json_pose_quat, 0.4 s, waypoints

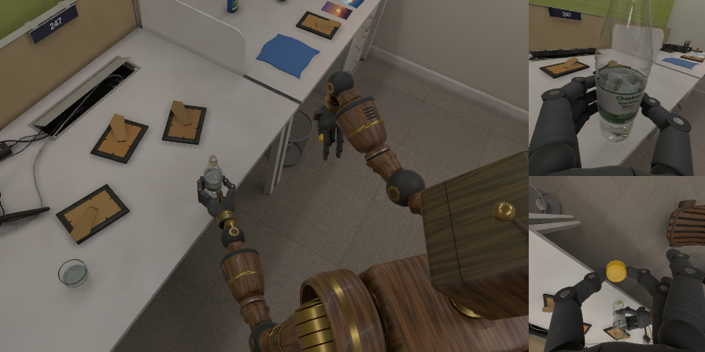R 713 -41 1036, 0 0 -100, -100 -3 0, 24, tips 0 -22 144, 23 77 146, 0 19 146, -23 77 146. L 714 330 872, 99 8 -10, 8 -100 0, 53, tips 0 39 145, 23 -32 146, 0 -32 146, -23 -32 146. Camera -78 470 2086, 53 -22 -82, -25 -96 9
{"right": {"position": [0.713, -0.041, 1.036], "rotation": [0.002, 0.719, -0.695, -0.001], "gripper": 0.024, "thumb": [0.000, -0.022, 0.144], "index": [0.023, 0.077, 0.146], "middle": [0.000, 0.019, 0.146], "ring": [-0.023, 0.077, 0.146]}, "left": {"position": [0.714, 0.330, 0.872], "rotation": [0.027, -0.741, -0.032, -0.670], "gripper": 0.053, "thumb": [0.000, 0.039, 0.145], "index": [0.023, -0.032, 0.146], "middle": [0.000, -0.032, 0.146], "ring": [-0.023, -0.032, 0.146]}}

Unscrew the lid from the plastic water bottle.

{"right": {"position": [0.714, -0.041, 1.036], "gripper": 0.009, "thumb": [0.000, 0.006, 0.131], "middle": [0.000, -0.021, 0.123]}, "left": {"position": [0.699, 0.430, 0.866], "rotation": [0.130, -0.739, -0.147, -0.644], "gripper": 0.038, "thumb": [0.000, 0.008, 0.136], "index": [0.023, -0.015, 0.143], "middle": [0.000, -0.015, 0.143], "ring": [-0.023, -0.015, 0.142]}}
